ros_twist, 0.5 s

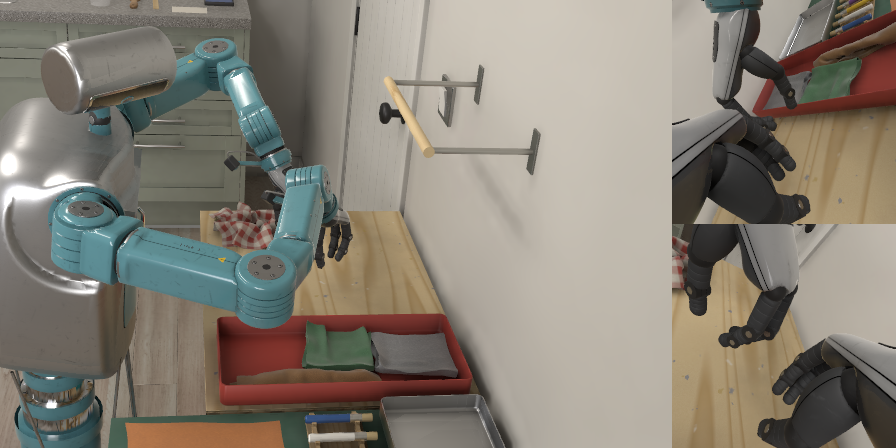R 525 -21 127, 0 0 -100, 68 74 0, 28, tips 15 26 124, 21 68 125, 4 69 125. L 467 71 129, 0 0 -100, -73 68 0, 28, tips 15 -26 124, 21 -68 125, 4 -68 125. Base. Camera 238 -1571 1019, 17 87 -46, 99 -15 8

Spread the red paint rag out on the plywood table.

right_twist: {linear: {x: -0.044, y: 0.126, z: -0.012}, angular: {x: -0.01, y: 0.00, z: -0.41}}
right_gripper: {position: 0.028}
right_thumb: {thumb_x: 0.000, thumb_y: 0.000, thumb_z: 0.000}
right_index: {index_x: 0.000, index_y: 0.000, index_z: 0.000}
right_middle: {middle_x: 0.000, middle_y: 0.000, middle_z: 0.000}
left_twist: {linear: {x: -0.003, y: 0.167, z: -0.008}, angular: {x: 0.00, y: 0.00, z: 0.56}}
left_gripper: {position: 0.028}
left_thumb: {thumb_x: 0.000, thumb_y: 0.000, thumb_z: 0.000}
left_index: {index_x: 0.000, index_y: 0.000, index_z: 0.000}
left_middle: {middle_x: 0.000, middle_y: 0.000, middle_z: 0.000}
cmd_vel: {linear: {x: 0.000, y: 0.000}, angular: {z: 0.000}}
